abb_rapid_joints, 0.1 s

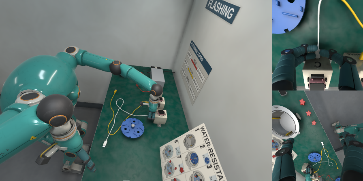R joints 118 118 -57 113 120 -115 -123, 337 -428 278, -1 0 -100, -90 43 0, 126, tips 0 -75 146, 12 74 147, -12 74 147. L joints 120 14 -82 28 97 -87 -51, 648 -29 33, 1 0 -100, 2 100 0, 5, tips 0 13 129, 12 -8 130, -12 -11 130. Torso joints 373. Base. Camera 500 -629 769, 4 76 -65, 99 3 10
T_ROB_R: MoveAbsJ [118.0,117.7,-57.0,112.5,119.8,-114.9,-123.3], vmax, fine, tool0;
T_ROB_R: g_MoveTo 126.1;
T_ROB_R: Set_thumb [0.0,-74.9,145.6];
T_ROB_R: Set_index [11.5,73.7,146.7];
T_ROB_R: Set_middle [-11.5,73.6,146.7];
T_ROB_L: MoveAbsJ [120.5,13.8,-82.1,28.3,96.5,-87.0,-51.4], vmax, fine, tool0;
T_ROB_L: g_MoveTo 5.3;
T_ROB_L: Set_thumb [0.0,12.9,128.7];
T_ROB_L: Set_index [11.5,-7.6,129.8];
T_ROB_L: Set_middle [-11.5,-11.4,130.4];
Set_torso [372.7];
Set_base [0.0,0.0,0.0];

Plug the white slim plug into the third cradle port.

T_ROB_R: MoveAbsJ [118.0,117.6,-57.0,112.5,119.8,-114.9,-123.3], vmax, fine, tool0;
T_ROB_R: Set_index [11.5,73.6,146.8];
T_ROB_L: MoveAbsJ [120.3,13.9,-82.0,28.4,96.4,-86.9,-51.3], vmax, fine, tool0;
T_ROB_L: g_MoveTo 0.0;
T_ROB_L: Set_thumb [0.0,1.5,121.4];
T_ROB_L: Set_index [11.5,0.9,124.8];
T_ROB_L: Set_middle [-11.5,-1.2,124.8];
